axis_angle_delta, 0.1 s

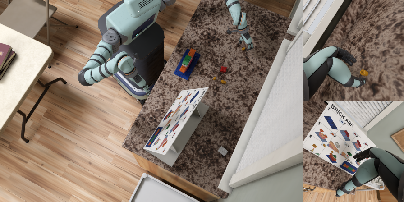R 476 -313 292, 0 0 -100, 100 0 0, 81, tips 13 -10 103, 18 89 104, 3 90 105. L 638 369 52, 0 1 -100, -100 1 0, 46, tips 13 -10 104, 18 -68 105, 3 -69 105. Base. Camera 1010 -648 1870, -27 19 -95, 69 73 -5

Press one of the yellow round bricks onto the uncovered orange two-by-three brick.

right position: 0.0 0.0 0.0
left position: 0.3 0.5 -0.1; rotation: -0.50 -0.47 -0.73 0.5; gripper: 4.7; thumb: 0.0 0.1 0.0; index: 0.0 0.0 0.0
base: 0.0 0.0 0.0
